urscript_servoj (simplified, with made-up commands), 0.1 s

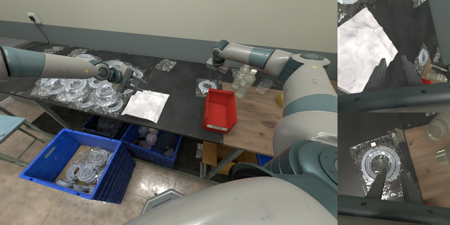R joints 85 61 -92 79 -111 80 82, 682 -602 994, 17 -30 -94, -87 -50 0, 37. L joints 106 16 -125 89 -63 16 77, 719 -97 1062, 28 -66 -70, 24 -66 71, 40. Torso joints 786. Camera 129 -31 1506, 60 -23 -77, -37 -93 0
right: servoj([1.4859, 1.0624, -1.6049, 1.3839, -1.9422, 1.3965, 1.4227])
right: rq_move(182)
left: servoj([1.8479, 0.2753, -2.1741, 1.5462, -1.1009, 0.2758, 1.3436])
left: rq_move(176)
set_torso([0.786])

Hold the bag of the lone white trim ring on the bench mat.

right: servoj([1.4690, 1.0636, -1.6039, 1.3460, -1.9430, 1.3790, 1.4219])
left: servoj([1.8468, 0.2767, -2.1728, 1.5463, -1.1006, 0.2770, 1.3418])
